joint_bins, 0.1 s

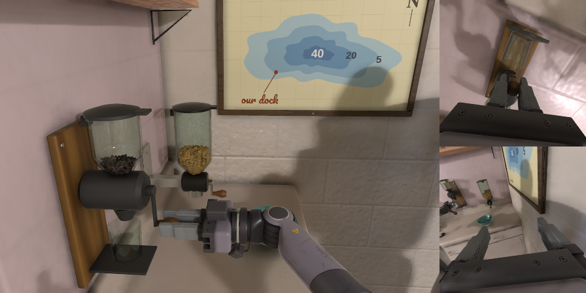R joints 4 55 68 136 -63 84 3, 285 -329 1262, 75 64 -18, 65 -76 -1, 94. L joints 129 107 -126 113 -6 -60 93, 421 673 1146, 63 77 0, -76 63 -16, 24. Torso joints 395. Camera -69 885 1494, 77 -53 -34, -57 -82 -1

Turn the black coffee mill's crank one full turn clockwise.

128 128 128 128 128 128 128 255 122 131 135 128 129 132 109 1 128
